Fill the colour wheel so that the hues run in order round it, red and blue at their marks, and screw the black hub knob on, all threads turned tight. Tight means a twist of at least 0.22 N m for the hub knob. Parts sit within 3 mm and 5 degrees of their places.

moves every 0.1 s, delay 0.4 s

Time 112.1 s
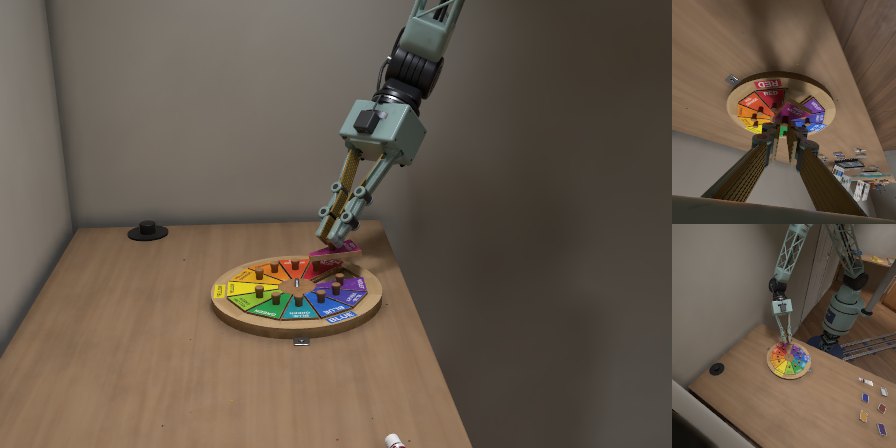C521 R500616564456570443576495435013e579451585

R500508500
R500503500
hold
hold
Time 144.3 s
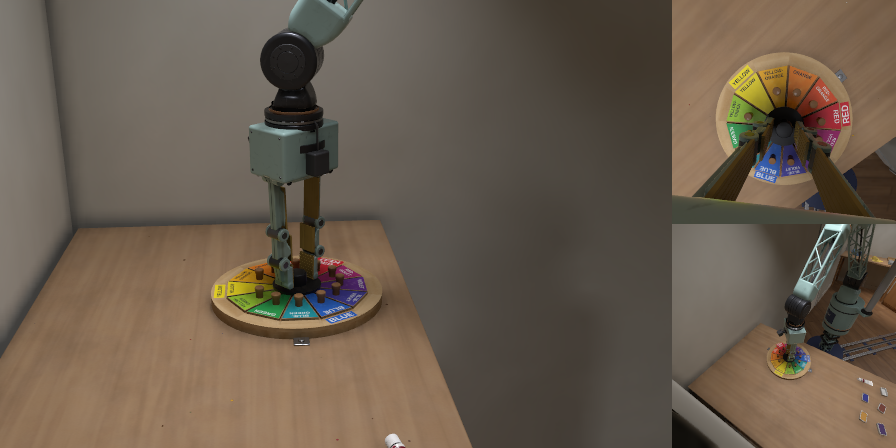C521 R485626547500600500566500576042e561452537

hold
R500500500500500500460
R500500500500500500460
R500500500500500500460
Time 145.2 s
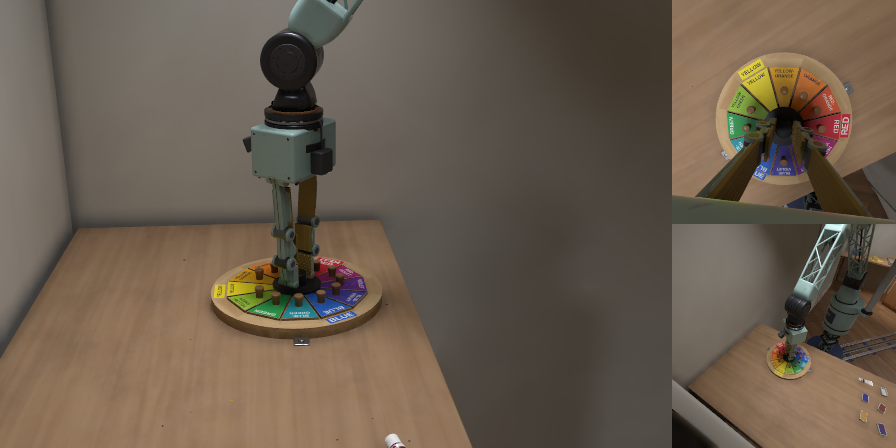C521 R485626547500600500554500584031e561452537

R500500500500535501500
R500500500500541500500
R500500500500541500500
R500500500500541500500
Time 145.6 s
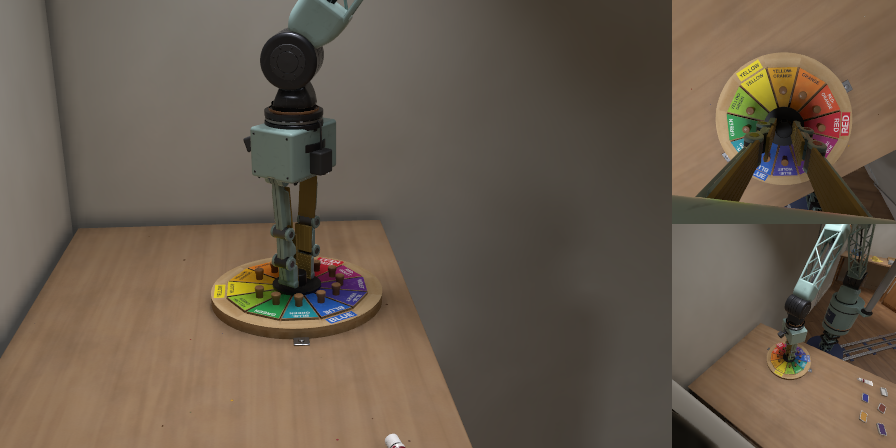C521 R485626547500600500560500580030e561452537

R500500499500541500500
R500500500500542500500
R500500500500542500500
R500500500500541500500
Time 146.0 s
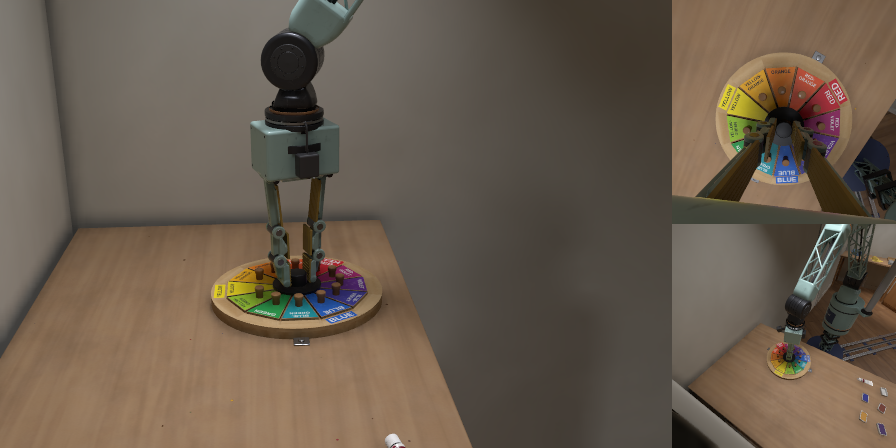C521 R485626547500600500592500540030e561452537

R500500500500541500500
R500500500500542501500
R500500500500541501500
R500500500500541501500
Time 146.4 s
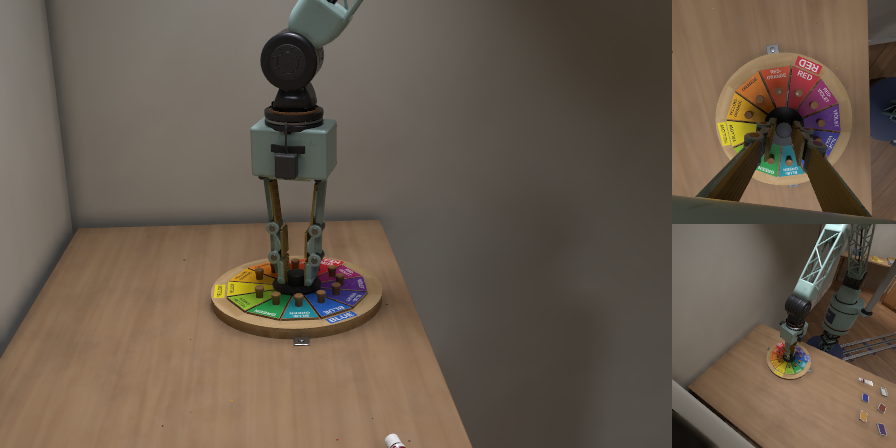C521 R485626547500600500598500480030e561452537

R500500500500542501500
R500500500500542501500
R500500500500541500500
R500500500500541500500
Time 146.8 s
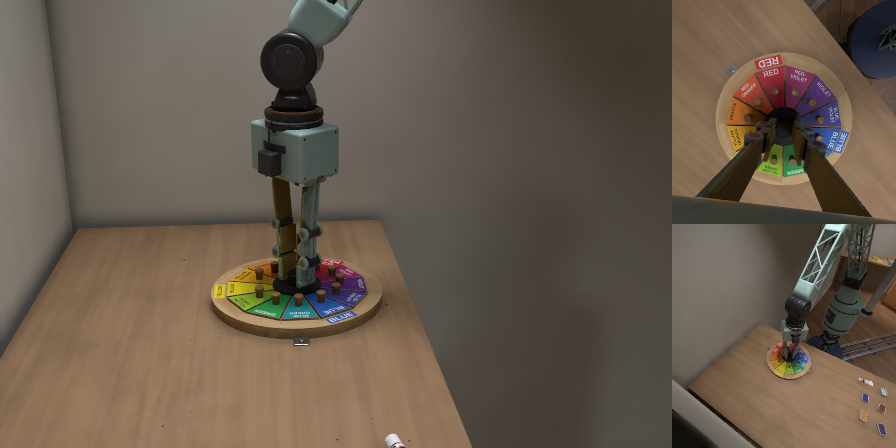C521 R485626547500600500563500422030e561452537

R500500500500541500500
R500500500500542500500
R500500500500542500500
R500500500500541500500
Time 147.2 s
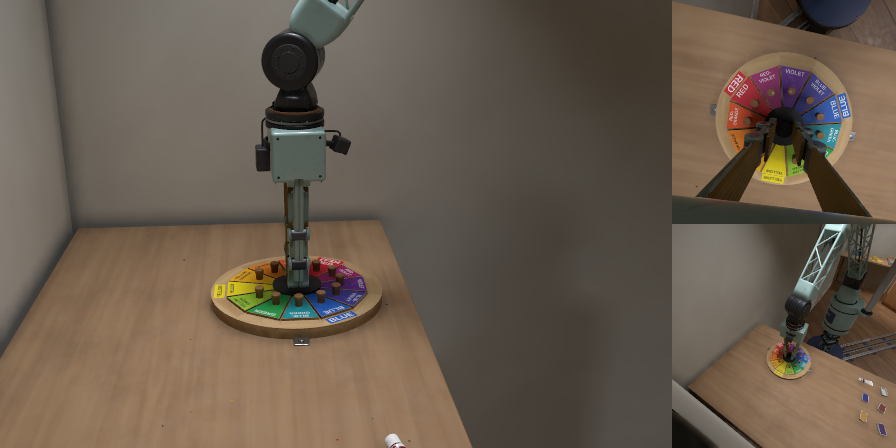C521 R485626547500600500507500400030e561452537

R500500500500541500500
R500500500500542500500
R500500500500542500500
R500499500500541500500
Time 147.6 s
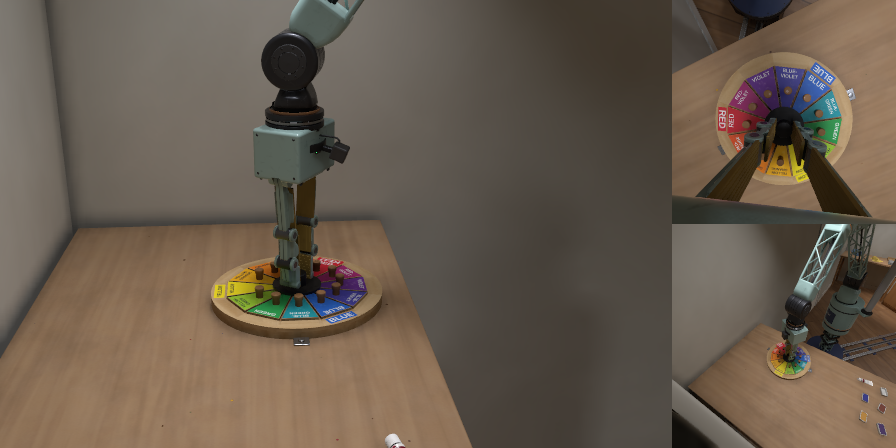C521 R485626547500600500448500415030e561452537

R500499500500541500500
R500499500500542500500
R500499500500542500500
R500499500500541500500
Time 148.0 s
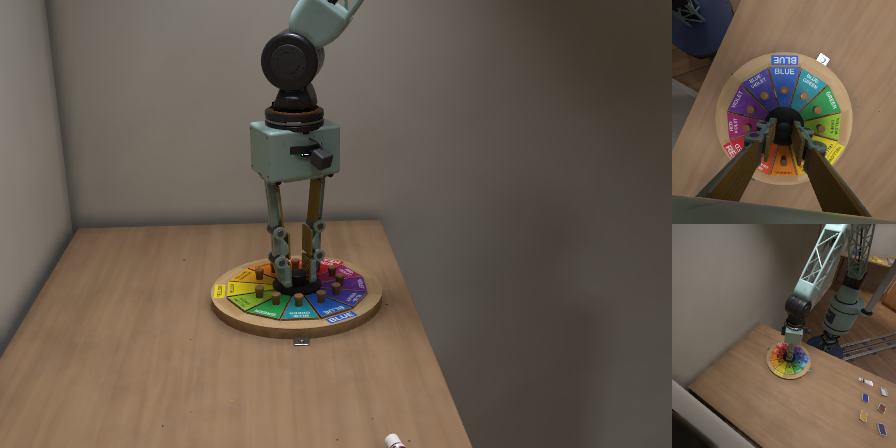C521 R485626547500600500408500461030e561452537

R500499500500541500500
R500499500500541500500
R500499500500542501500
R500499500500542501500
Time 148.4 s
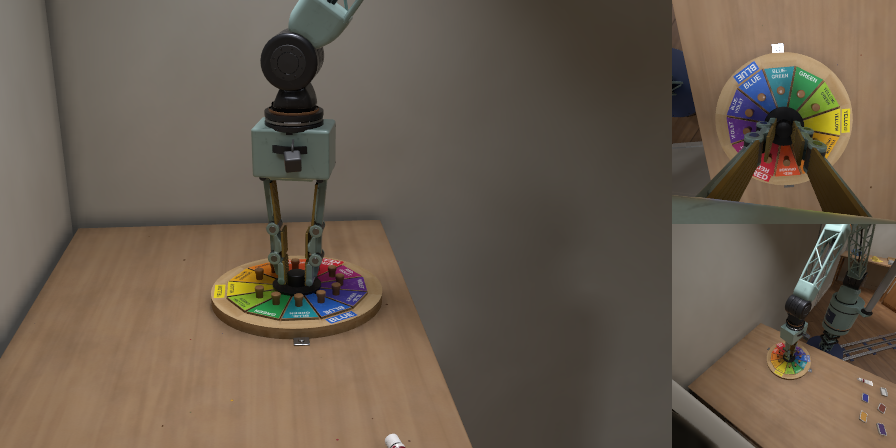C521 R485626547500600500401500514030e561452537

R500499500500541501500
R500499500500540501500
R500499500500535501500
R500499500500528500500
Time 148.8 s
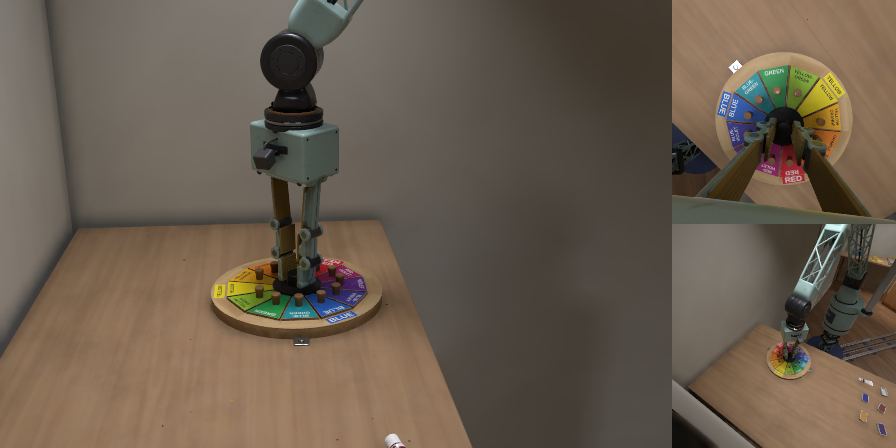C521 R485626547500600500432500574030e561452537

R500499500500516500500
hold
hold
hold
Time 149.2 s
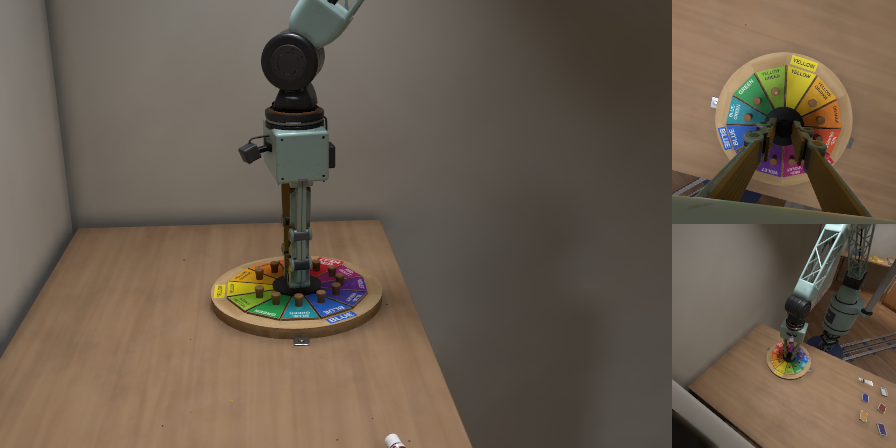C521 R485626547500600500476500597030e561452537

hold
hold
R501498500
hold
hold
R501498500500500500511
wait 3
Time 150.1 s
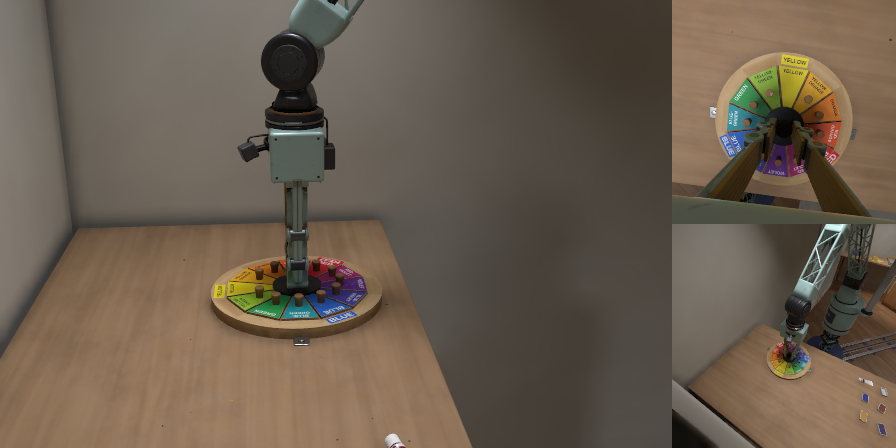C521 R485626547500600500490500599030e561452537

R499501500500496500500
R499500500500481500500
R500500499500466500500
R501500500500459500500
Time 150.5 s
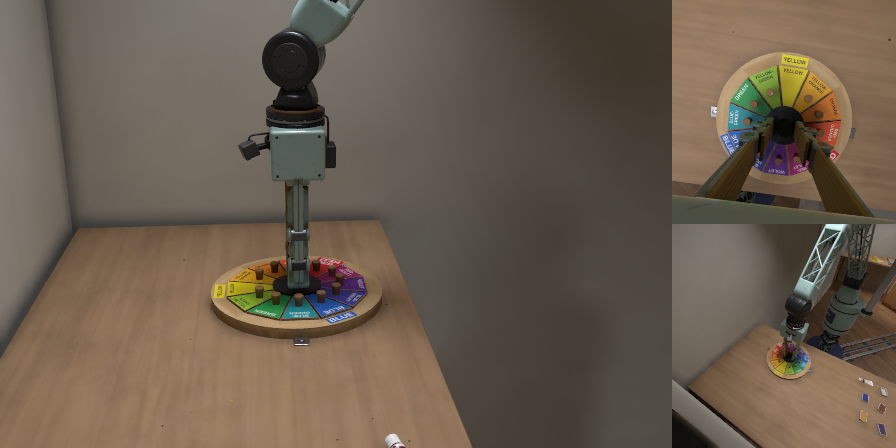C521 R485626547500600500490500599042e562452537

R500500500500458500500
R500500500500458500500
R500500500500459500500
R500500500500459500500
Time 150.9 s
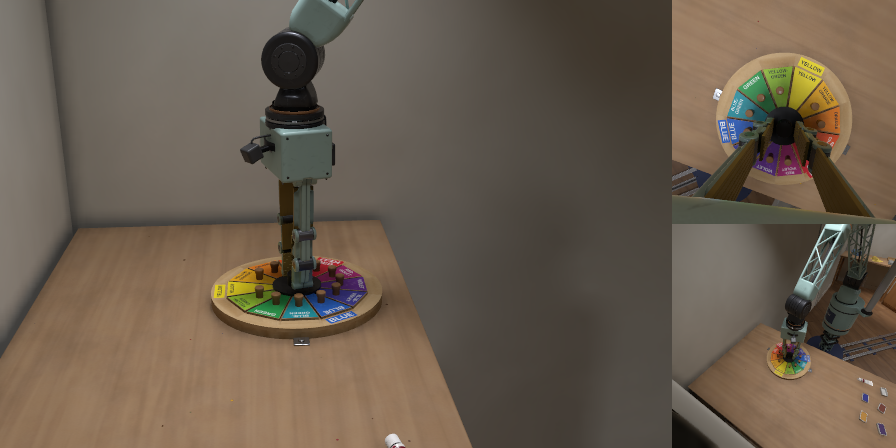C521 R485626547500600500458500591042e562452537

R500500500500459500500
R500500500500459500500
R500500500500458500500
R500500500500458500500
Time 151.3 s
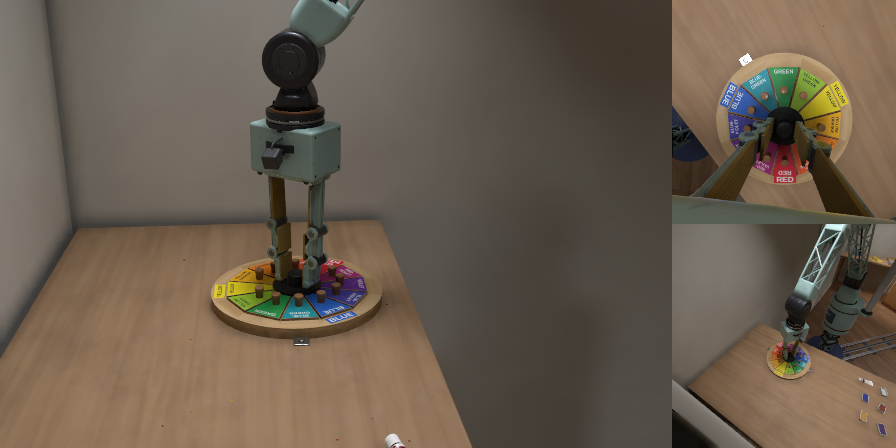C521 R485626547500600500413500549042e562452537

R500500500500458500500
R500500500500459500500
R500500500500459500500
R500500500501459500500
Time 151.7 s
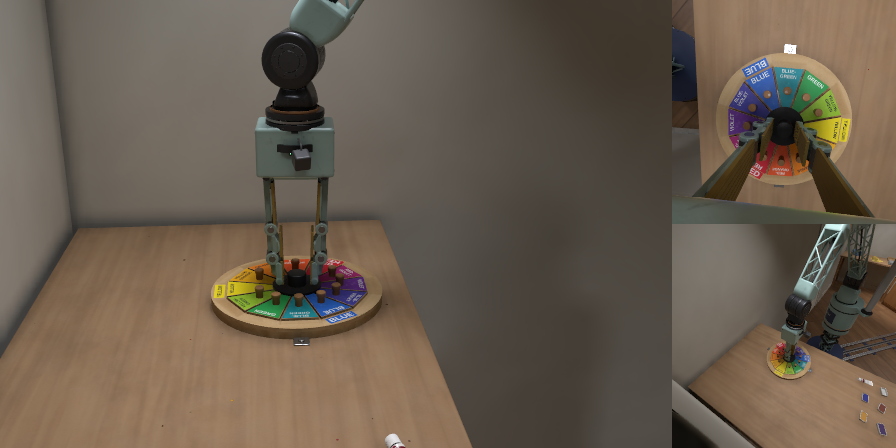C521 R485626547500600500400500498042e562452537

R500500500501458500500
R500500500500459500500
R500500500500459500500
R500500500500459500500
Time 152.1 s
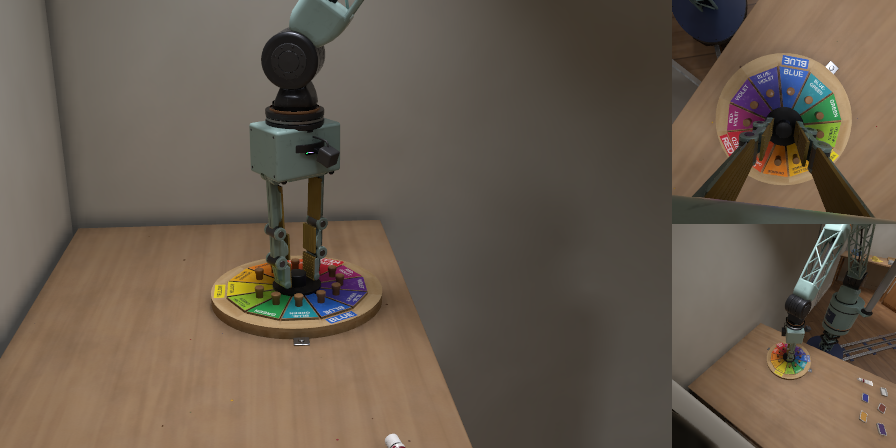C521 R485626547500600500420500440042e562452538

R500500500500458500500
R500500500500458500500
R500500500500459500500
R500500500500459500500
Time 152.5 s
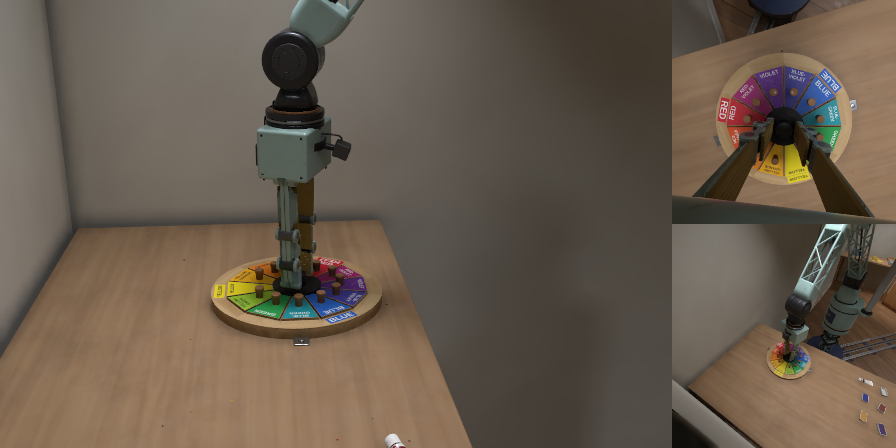C521 R485626547500600500476500403042e562452537

R500500500500459500500
R500500500500458500500
R500500500500458500500
R500500500500459500500
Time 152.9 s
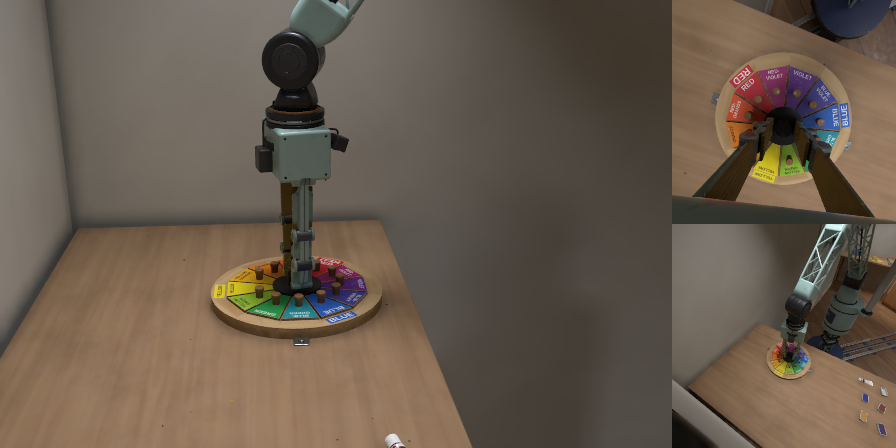C521 R485626547500600500537500407042e562452537

R500500500500459500500
R500500500500459500500
R500500500500458500500
R500500500500458500500
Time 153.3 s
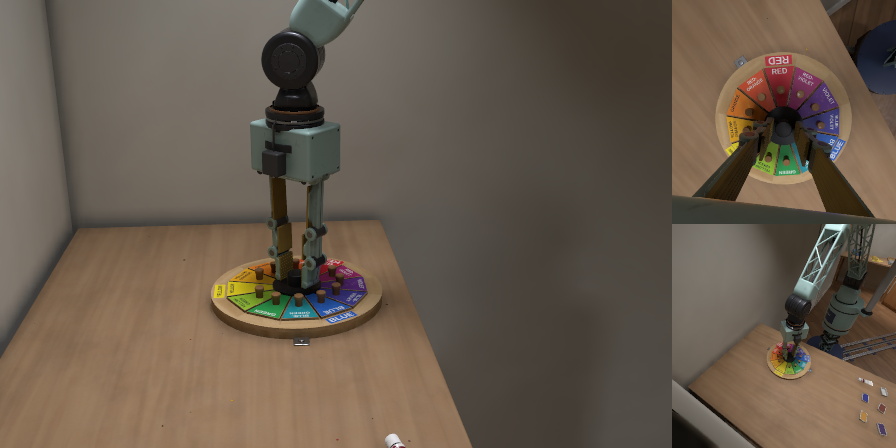C521 R485626547500600500579500439042e562452537

R500500500500458500500
R500500500500459500500
R500500500500459500500
R500500500500460501500
